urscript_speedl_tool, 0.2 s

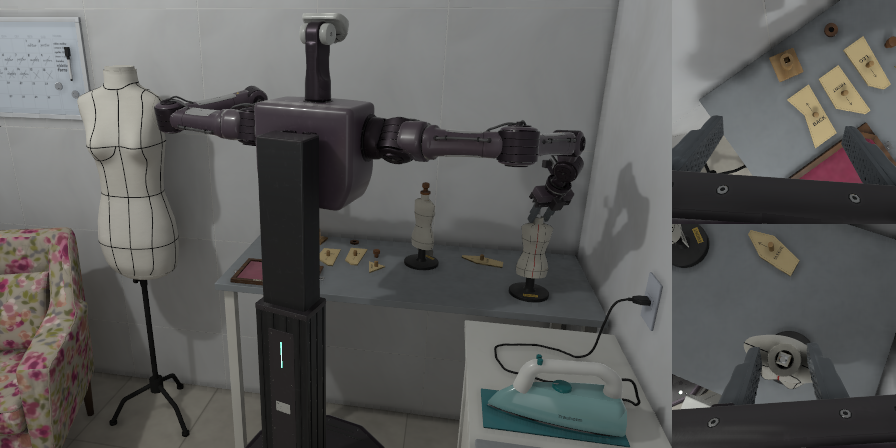R 623 556 1607, -12 87 47, 97 0 25, 41. L -191 498 1972, 29 92 25, 62 1 -78, 110. Base. Camera 816, 0 34 94, 100 0 0

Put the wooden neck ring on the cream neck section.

speedl(in_tool([-0.003, -0.003, -0.001, 0.00, 0.00, 0.00]), a=5) # right
rq_move(159) # right
speedl(in_tool([0.000, 0.000, 0.000, 0.00, 0.00, 0.00]), a=5) # left
rq_move(0) # left
set_base([0.000, 0.000, 0.00])
